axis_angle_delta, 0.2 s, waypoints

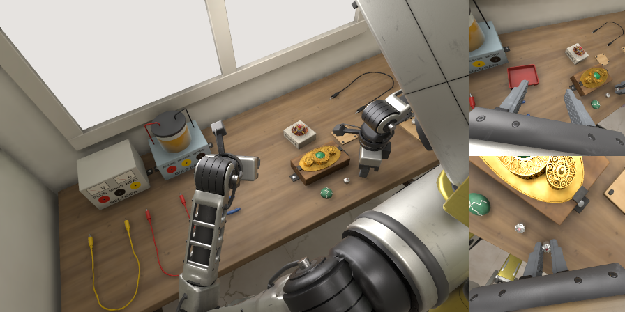R 305 -155 22, 0 0 -100, 68 -73 0, 15. L 425 152 173, 52 -46 -72, -66 -75 1, 66. Base. Camera 4 308 737, 61 -20 -77, -49 -86 -16

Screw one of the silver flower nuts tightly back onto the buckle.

right position: 0.0 0.0 2.3; rotation: 0.00 0.00 1.00 17.5; gripper: 0.0
left position: 0.0 0.0 0.0
base: 0.0 0.0 0.0
